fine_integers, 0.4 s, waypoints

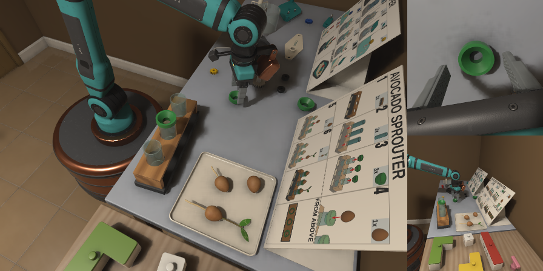R 658 -11 907, 0 0 -100, -48 87 0, 74. Camera 762 -615 1474, -20 56 -80, 94 35 1
65829,-1104,90691,-7865,30409,-28,7402

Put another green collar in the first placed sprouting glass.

65793,-1009,87870,-7867,30419,44,7402
